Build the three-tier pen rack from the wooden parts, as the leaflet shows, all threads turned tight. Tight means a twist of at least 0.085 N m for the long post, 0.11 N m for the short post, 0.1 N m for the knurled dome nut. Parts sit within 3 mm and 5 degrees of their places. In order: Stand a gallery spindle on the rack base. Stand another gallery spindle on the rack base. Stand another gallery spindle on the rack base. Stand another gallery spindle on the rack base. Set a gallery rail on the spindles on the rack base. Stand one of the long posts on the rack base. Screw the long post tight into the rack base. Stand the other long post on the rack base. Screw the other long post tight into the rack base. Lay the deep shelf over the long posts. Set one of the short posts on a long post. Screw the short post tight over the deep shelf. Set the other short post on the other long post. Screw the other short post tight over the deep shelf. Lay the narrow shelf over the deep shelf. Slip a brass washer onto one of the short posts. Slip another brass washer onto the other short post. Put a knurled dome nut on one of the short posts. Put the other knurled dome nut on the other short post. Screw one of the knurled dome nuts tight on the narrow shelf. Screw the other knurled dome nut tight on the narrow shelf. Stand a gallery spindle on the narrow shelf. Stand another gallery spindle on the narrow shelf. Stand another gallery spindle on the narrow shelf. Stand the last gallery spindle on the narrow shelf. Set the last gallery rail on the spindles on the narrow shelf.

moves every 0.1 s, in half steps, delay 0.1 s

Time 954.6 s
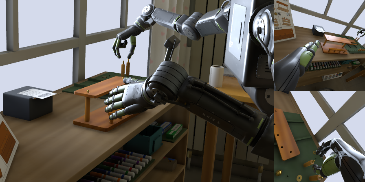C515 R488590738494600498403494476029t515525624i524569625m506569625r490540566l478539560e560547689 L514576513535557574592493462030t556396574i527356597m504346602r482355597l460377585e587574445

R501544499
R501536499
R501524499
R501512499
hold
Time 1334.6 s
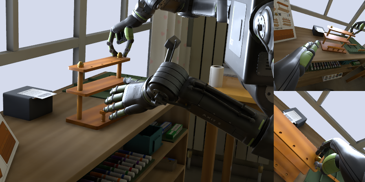C515 R489566630501600501400501509024t515530624i524570625m506569625r490542558l478541552e556526691 L514576513535557575592493462029t556396574i527357596m504347602r482353595l460377585e587575447

R499498504499404501500m500499500r500499503l500499503
R499498504497410500500r500500502l500500506
R499498501497412500500r500501504
R497498503497412500500r500500504e499498501
R499498501497410500500
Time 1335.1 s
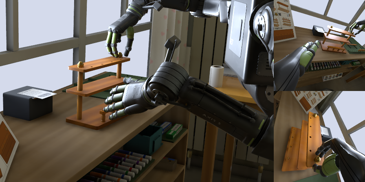C515 R489566631500600501427501431027t515526625i524567626m506568625r490541564l478540559e564526694 L514576513534557575592494462029t556396574i527357596m504347602r482353595l460377585e587574447

R499498501499404501500
R499498501500398500500r500499501
R499498501500394500500
R499498501500388500500r500499501e416504457
R500498500500386500500r500500501
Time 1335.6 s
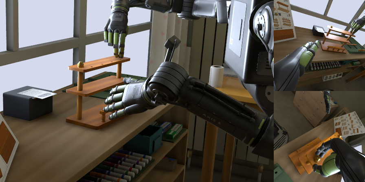C515 R488566632499600500513500401027t515526625i524567626m506568625r490540565l478540559e548528687 L514576513535557575592493462029t556396574i527357596m504347602r482353595l460377585e587574447

R500496500501390499500t500506500i500494500m500495500
R501498499501426499500i500493500
Rt500506500i500493500m500495500
Rt500506500i500495500m500495500
Rt500505500i500498499m500495500
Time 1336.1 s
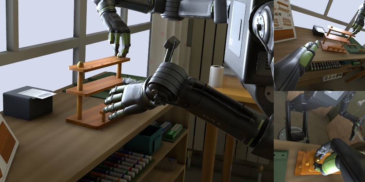C515 R488566631500600500562500421014t515533625i524561626m506562625r490540566l478540559e536529678 L514576513535557575592493462029t556396574i527357596m504347602r482353595l460377585e587574447

R501498501500500500500t500505500m500495500
Rt500503499i499496499m500498499
Rt500507498i499493499m500497498r500500499l501500499
R501500501t501511496i499491498m500495497r500500497l501500497
Ri499493498
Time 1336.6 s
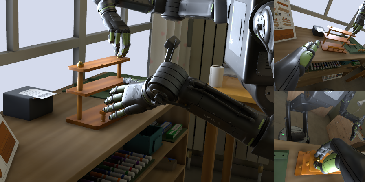C515 R488566631500600500562500421009t515535625i524559626m506561625r490540564l479540558e536529678 L514576513535557575592493462029t556396574i527357596m504347602r482353595l460377585e587574447

Rt501508497i499495498r500500497
R501498501r500500497l500500498
Rl500500498
Rr500500497l500500498
Rr500500497l500501498
R501498501500504500500
R504498501501542501500r500501498l500501498
R506500500501586501500
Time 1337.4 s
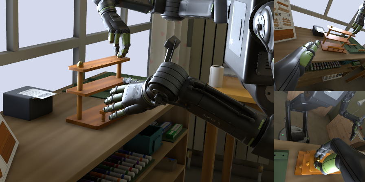C515 R488566631500600500558500419010t515535624i524559626m506561625r490540559l479541553e538529680 L514576513535557575592493462029t556396574i527357596m504347602r482353595l460377585e587574447

R507500501500608500500t501509497i498494498r500501499l500501498e588490559
R507498501500614500500t501510497r499501499
R506500500500612500500t502511497i498493498m499494498r499501499
R506500500500608503500
R506500497500600503500m500493497r500501499
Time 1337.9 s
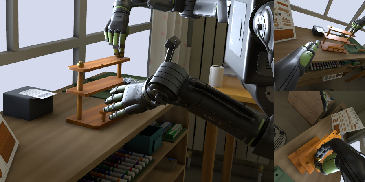C515 R489566631500600501465501406009t515536624i524559626m506561625r490542557l478542551e560526692 L514576513535557575592493462029t556396574i527357596m504347602r482353595l460377585e587574447

R506500497499594501500
R503500497499590501500
R503500497500588500500
R504500496500588500500
R503500494501594501500
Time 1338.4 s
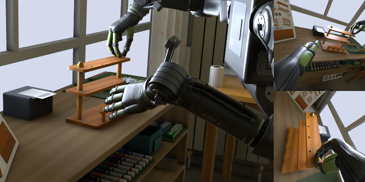C515 R489566631500600500407500464009t515536624i524558626m506561625r490542556l478542551e564526694 L514576513535557575592493462029t556396574i527357596m504347602r482353595l460377585e587574447

R501500496503602500500
R501500496501608501500
R500500494501612501500e393506446
R500498494503592500500t501506498i499496499m500496499
R501498496503548500500t500501500i500499500m500499500
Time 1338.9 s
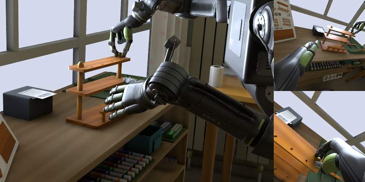C515 R489566630499600499416500555009t515535624i524558626m507561625r490542556l478542551e543528683 L514576513535557575592493462029t556396574i527357596m504347602r482353595l460377585e587575447

R501498499501494499500t500498500i500502500m500502500
R503500503500438497500t501496500i500505500m500504500
R504500504500402497500t501492500i500510500m500508500r500499502l500499501
R503500506500392500500t501492500m500508500l501498503e601486551
R501498504499394501500t500495500m500502500r500499506l501498506
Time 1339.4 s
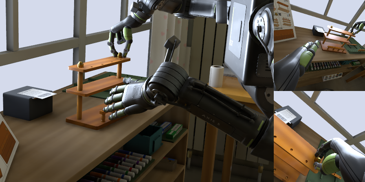C515 R489566630501600501401500510025t515528625i524566626m507569626r490541558l478541552e556526691 L514576513535557575592493462029t556396574i527357596m504347602r482353595l460377585e587575447

R501498504497402500500i500502500r500499504l500500504
R500500503497408500500l500500502
R499498501497412500500r500500502l500500502
R500498503497412500500i500499500r500500502
R500498503500410500500r500500502
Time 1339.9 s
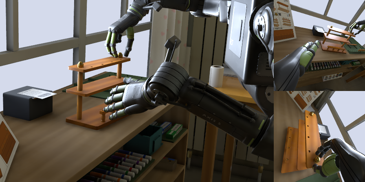C515 R489566631500600500421500438027t515526625i524568626m507568626r490541563l478540557e564526694 L514576513535557575592493462029t556396574i527357596m504347602r482353595l460377585e587575447

R499498501500404500500r500500502l500500502
R499498501500398500500r500500502
R499498501497392500500r500500502
R500500500499390499500l501499501e415508456
R500498500500386500500
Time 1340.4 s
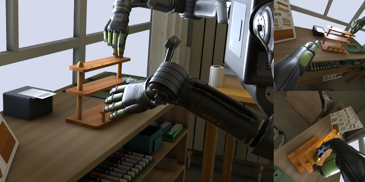C515 R488566632500600500502500400027t515526625i524567626m507568626r490540566l478540559e548529686 L514576513535557575592493462029t556396574i527357596m504347602r482353595l460377585e587574447

R500496500501390501500t500505500i500494500m500495500
R501498499501428499500
R501498499501472499500t500505500i500494500m500494500
Rt500505500i500498500m500494500
Rt500505500m500494500
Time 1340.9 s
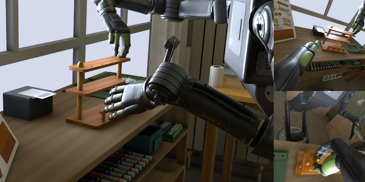C515 R488566631500600499561499421017t515531625i524562626m507563626r490540566l479539560e536530678 L514576513535557575592493462029t556396574i527357596m504347602r482353595l460377585e587574447

Rt500505500m500500499
Rt500505500i500500499
Rt500502499i500496499m500495498
Rt500505498i499493498m499491498r500500498l500501498
Rt500506497r500500497l501500497
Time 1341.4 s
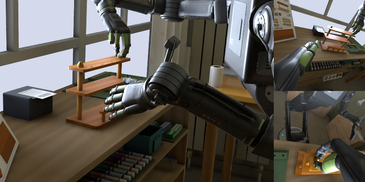C515 R488566631500600500561500421011t516535624i524561626m507561626r490540566l479539560e536530678 L514576513535557575592493462029t556396574i527357596m504347602r482353595l460377585e587574447

R503498503t500509497
Rt500511497r500500497l501500497
Ri499495498m500493497r500500497
Rt501511497l500500497
Rr500500497l500500498
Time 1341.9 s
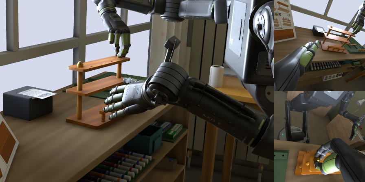C515 R488566631500600500561500421009t515535624i524560625m506560626r490540561l479539556e536530678 L514576513535557575592493462029t556396574i527357596m504347602r482353595l460377585e587574447

Rl500500498
hold
Ri499494499r500501498l500501498
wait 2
R503498503501546501500t500510497i499494498r499501498l500501499e534494528 L486506511493512504500
R506500503501594501500 L466516523486526511500
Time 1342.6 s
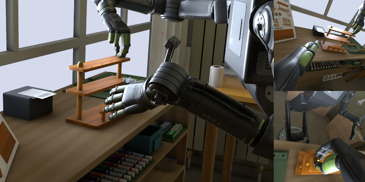C515 R488566631500600500558500419009t516536624i524560626m506559626r491541558l479540552e538530680 L513576513535557574592493461029t556396574i527357596m504347602r482353595l460377585e585574447

R507500504500612500500 L447524534479540519500
R506500503500610500500r500502499l500501499 L435532543475550526500
R506500500500608503500 L427536549476554533500
R506500500500606503500 L426538550478558537500
R507500499499600501500 L431536547482556538500
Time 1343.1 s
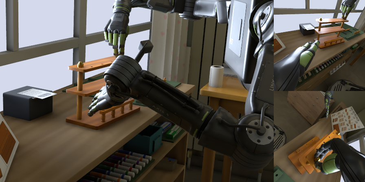C515 R489566631500600501464501407008t514536624i524559625m506560626r490543556l478542551e560527692 L497585522545578543568500427029t556396574i527357596m504347602r482353595l460377585e553575458

R506500497499592501500t503510497 L435534543488552538500
R506500497500588500500 L438534540492550537500
R504500496500588500500e503492503 L440534539495550537500
R504500496501590501500 L442536539499550538500
R503500494501594501500 L444540543503552540500
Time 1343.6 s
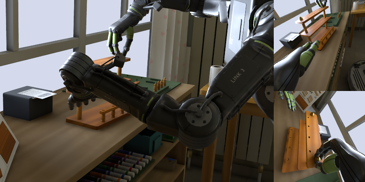C515 R489566631500600500406500465008t514536624i524559625m506560626r490543556l478542551e564526694 L479596533530594516524509403029t556396574i527357596m504347602r482353595l460377585e533571476

R501500493501600501500 L444546551506556542500
R501498493501608501500 L451550556509552540500
R499498493501612501500 L468548555509542531500
R499498493503592500500t502506498i499497499m500496499e406502444 L488540550507526521500
R501498493503548500500t500501500i500501500m500499500 L505528538504512510500
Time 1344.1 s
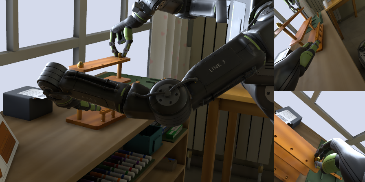C515 R489566630499600499417500555009t513535624i524558625m506560626r490543556l478542551e542528683 L465609547506599514477515404029t556396574i527357596m504347602r482353595l460377585e523568493

R503498497501492499500t501499500i500503500m500502500 L512516525
R503498503500436497500t501497500i500505500m500504500
R501500507499402499500t501492500i500509500m500508499r500499502l500499501 L504498501
R500498506500394500500t501491499i500507500m500508499r500498504l500499503
R501498504500396500500t501492499r500497505l501498506
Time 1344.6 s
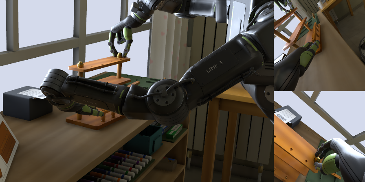C515 R489567631501600500402500520020t514530624i524565625m506565625r490543557l478541551e557527691 L467612552504599515473516405029t556396574i527357596m504347602r482353595l460377585e524569495

R500498503499402501500t501496500m501501500r500498506l500499504
R500498500497408500500t500500501r500500504
R500498500497434500500m500498500r500500504l500500502e516490507
R501498499499470501500t500502500m500499500r500500502
R503498497499492501500r500500502
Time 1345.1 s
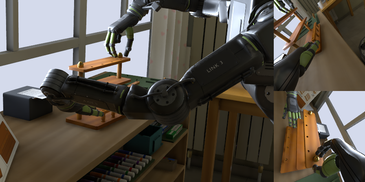C515 R488566632500600500415500448027t515525625i524568625m506568625r490540564l478540557e566525694 L466612552504599516474516405029t556396574i527357596m504347602r482353595l460377585e524569495

R503498497r500500502l500500502
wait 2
Rl501500501
R503498497l501499501
L503498497
R501498496
R501498496
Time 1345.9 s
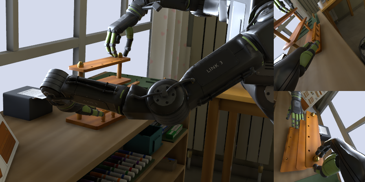C515 R488566632500600500415500447026t515526624i524568625m506568625r490540566l479539560e566525694 L467612552504599516474516405029t556396574i527357596m504347602r482353595l460377585e524569495

R503498497
hold
L503500500
R506496494 L506512503
R507496493 L509524506
R506496494 L509532503
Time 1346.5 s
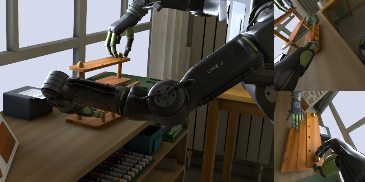C515 R489566631500600500415500447026t515526624i524568625m506568625r490540566l479539560e566525694 L467615553504599516474516405029t556396574i527357596m504347602r482353595l460377585e524570495

L506534500
L503532500
L503530500
Rm500499500 L504524499m500502503r500501502
Rt500504500i500496500m500495500 Li500503504m500505507r500502502
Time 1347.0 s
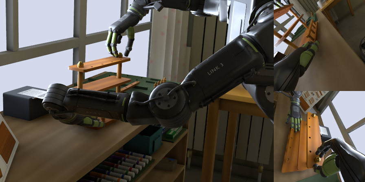C515 R489566630499600500415499447026t515526624i524568625m506567625r490540566l479539560e566525694 L467621553504598519474519405033t556396574i527354593m505342596r482352594l460377585e525572497

Lm500506508r500502502
Rt500504500i500496500m500495500 Li500504506r500503503
Rt500504500i500496500m500495500 Lm499508510r500504505
Ri500496500m500495500 Li500504505m499509510r500505505
Rt500503500i500496500m499500500 Li500505506m499510511
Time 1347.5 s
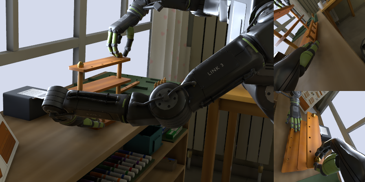C515 R489566631500600500415499447014t515532624i524562625m507561626r490540566l479539560e566525694 L468621553504598520474521406033t556396574i527354594m504343597r482353595l460377585e525572497

Rt500504500i500495500m500501499 L503514497r500505506
Ri500495500 Lr500504505
Rt500499500i499499500m500499500 Lr500504505
Rt501510497i498495498m500493498r500500498l500500499 Li500504505m500509510r500505505
Rt502521491i497490495m499487495r500500497l500500497 Lm500509511r500505506
Rt503524490i498487495m499487494l501500497 Lm499510511
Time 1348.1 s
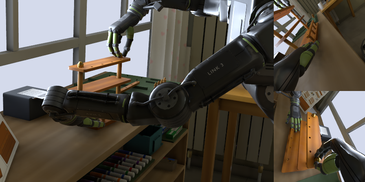C515 R489566631500600500415500447009t515535624i524559625m506561625r490540565l479539559e566525694 L467621554504598521473521406032t556396574i527355595m505344598r482354596l460377585e525572498

Rm499487494r500500497 Li500504504m499511512r500505506
Rt502524490i498488496m500486494r500500497l501501497
Rt502525489m500484493 Lm499512513r500505506
Rr500500497 Li500505505m499513513
Rt501524490l500500498 Li500505506
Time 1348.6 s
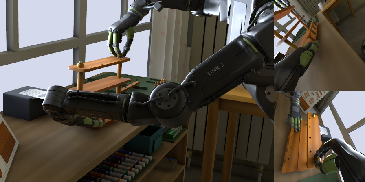C515 R489566631499600500415499447006t517537623i524556625m506561626r490540560l479540554e566525694 L467620554504598521473522406031t556396574i527357596m504345600r482355598l460377585e525572498

Rt500512496i498495498m499492497r500500499l500500499 Lm499513513r500504504
Rt500499500i500501500m500501500r500500501l500500501 Lm499513513
Rt500498500i500502500m500502500
Rt500496500i500504500m500504500 Lm499514513r500504504
Rt499492500i500509500m500507500r500500502l500500502 Li500504504m499514514
Rt499492500i500510500m500507499l500499502
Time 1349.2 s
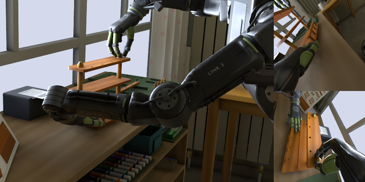C515 R489566631499600500415499447020t516531624i525564625m506567626r491540562l479540556e566525694 L468620554504598522473522406030t556396574i527357597m504346601r482356598l460377585e525572498

Ri499508500m500503500r500500502l500499503 Lr501504503
Rt499497501i499502500m500499500r500500502
Rr500500502 Lm499514514
Rr500500502l500500502 Lm499515514r501505505
Lr500504504
Rr499500502
Lm499515514r500504504
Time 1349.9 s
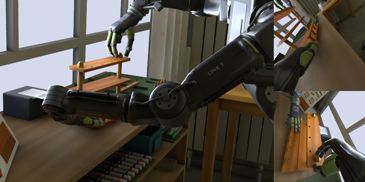C515 R489566631500600500415499447027t515526625i524568625m506567625r490540566l478539560e566525694 L468620554504598522473522406030t556396574i527357597m504346601r482357598l460377585e525572498

Li500503503
Lr500503504
R499498499
Lm499516515r500504505
Lr500503504
R500498497 Lr500502503
Lr500501502
hold
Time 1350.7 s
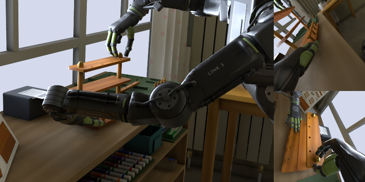C515 R489566631500600500415499447027t515526625i524568625m506567625r490540566l478539560e565525694 L468620554504598522473522406030t556396574i527357597m504346601r482356599l460377585e525572498

R499498499 Li500502503r500501502
Rt500506500i500496501m500495500
Li500502503r500501501
Rt500506500i500495500m500494500 Li500502502m499517516
Rt500506500i500493500m500494500 Li500503503
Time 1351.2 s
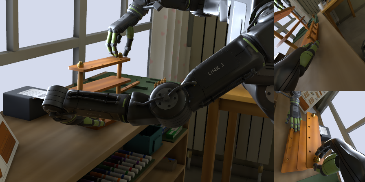C515 R489566631500600500415499447018t515531625i524565626m506563626r490540566l478539560e565525694 L467620554504598522473522406030t556396574i527357597m504346601r482356599l460377585e525572498

Rt500505500i500493500m500494500 Lr500501500
Ri500494500m500497500 Li500502502
R500500497501500499500t500508498i499495498m500496498r500500499
Rt502519493i498491496m500491495r500500497l501501498 Lr500500499
Rt503529487i497486494m499487493 Lm499518516r500500499
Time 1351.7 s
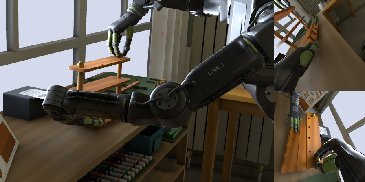C515 R489566631500600500415500447011t515533625i524559626m506559626r490540566l478539560e565525694 L467620554504598522473522406030t556396574i527357597m504346601r482356599l460377585e525572498

Rt503523491i498489496m499490495r500500497l501501497 Lr500500498
Ri498490496r500500497 Lr500500498
Rt503521492l501500498 Li500501501r500499497
Rr500500497l500500498 Lr500498495
Lr500497494
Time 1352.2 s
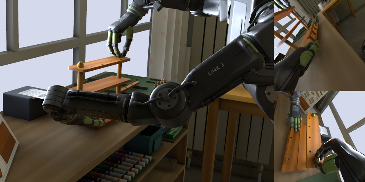C515 R489566631500600500415500447009t515535624i524559625m505559625r490540561l479540556e565525694 L468620554504598522473522406030t556396574i527357597m504346601r482355598l460377585e525572498

Rr500501497l500500498 Lr500497494
R500498500500504500500 Lr500499499
R499498499500518500500r500501497l500501498 Lm499519517r500501502
R500498497501530501500 Lr500502504
R500498497501536501500 Lm499520518r500502503
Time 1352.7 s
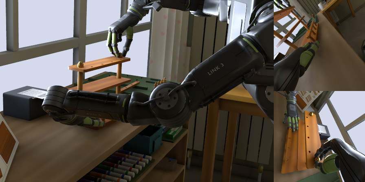C515 R489566631500600500410500457009t515535624i524559625m505559625r490541557l478541553e565525694 L468620554504598522473522406030t556396574i527356596m504346601r482354595l460377585e525572498

R500498497500538500500t503522491i498489496m500489495r500501499l500501498
R499498499500538500500
R500498497500538500500t504523491i498489496m500488495r500501499
R499496496501538501500t505522491m500489495r500501499 Lm499521518
R497496497500538500500t505520492i498491497r500501499
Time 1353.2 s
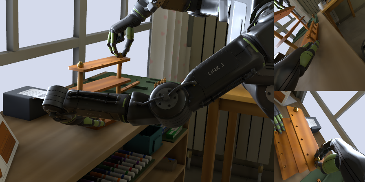C515 R489566630500600500400500491007t513536624i524557625m506559625r490542556l478542551e561526693 L468620554504598522473522406030t556396574i527356596m504346601r482355597l460377585e525572498

R497496497500538500500t506522491i498490496 Lm499521519
R500496497500534500500t507525490i497489496m499487494 Li500502502
R500496497501520501500t507527488i497488495m499486493
Rt508528487i497487495m499485492 Lm499522519
R500496497501500499500t507521492i498491497m500489495 Li499502503
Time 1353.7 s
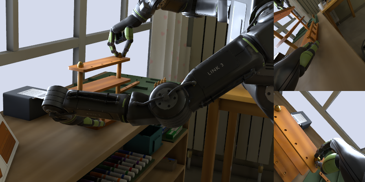C515 R489566630499600500401499514007t513536624i524557625m505559625r490543556l478542551e556526691 L468620554504598522473522406030t556396574i527357597m504346601r482355597l460377585e525572498

Rt507523491i497490496m500488494
Rt507525489i496488495m500486493 Lm500522519
R500498497500504500500t507522491i497489496m500488494r500501500 Li500502502
R500498497500518500500t507520492i498490496m500489495 Li500501501m500522519
R500498497500530500500
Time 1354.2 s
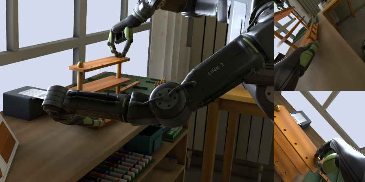C515 R489566630500600500402499519007t514536624i524558625m506559625r490543556l478542551e554526690 L468620554504598522473522406030t556396574i526357597m504346601r482355597l460377585e525572498

R500498497500536500500t506522492
R500498497500534500500t507524490i497489496m500487494 Lm500523519
R500496497501522499500t507527488i497488495m500485493
Rt508529487i496487495m499484492
Lm499523519
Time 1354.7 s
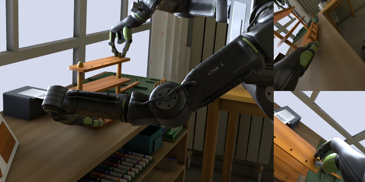C515 R488566630500600500409500541007t514536624i524557625m507559626r490543556l478542551e548527687 L467620554504597522473522406030t556396574i527357597m505346601r482355597l460377585e525572498

hold
R500498500500504500500
R500498500500518500500
R500498500500530500500
R501498499500536500500
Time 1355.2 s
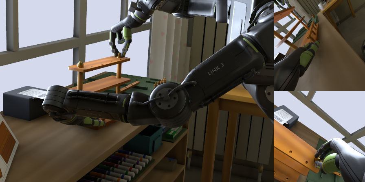C515 R488566630500600500416500554007t515536624i523558625m504558625r490543556l478542551e545527685 L468620554504597522473522406030t556396574i526357597m504346601r482355597l460377585e525572498

R500498497500534500500e467496476
R500498497501522499500
hold
Li500501501m499523519
hold
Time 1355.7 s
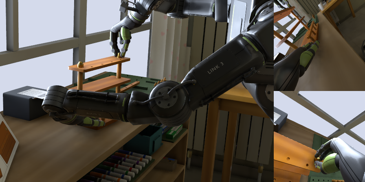C515 R488566630500600501423500564007t514536624i523558625m504558625r490543556l478542551e541527682 L467620554504597522473522406030t556396574i527357597m504346602r482355597l460377585e525571498

Rt505520492i499490496m501490495
Rt501506498i500497499m500497499
R500496500500490500500t500499500i500501500m500501500 Lm499524520
R500498500499450499500t500497500i500504500m499503500
R501500501499410499500t501495500i500506500m500505500
R504500501499392501500t501491500i500510500m501510500r500499502l500499501
R504500501499392501500t501491500i500507500m502507500r500498506l501498505 Li501501501
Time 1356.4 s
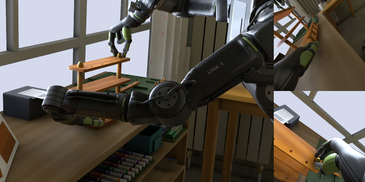C515 R488566630501600501403501525016t515531624i524562625m504562626r490543556l478542551e555526690 L467620554504597522473522406030t556396574i527357597m504346602r482355597l460377585e525571498

R501498501497398500500t500495500r500498504l501498504
R499498499497404500500t500499500m501500500r500498507l501499506 Lm500524520
R497498497499428501500t500502500
R499498499499464501500i500499500r500499505l500500504 L503520491
hold
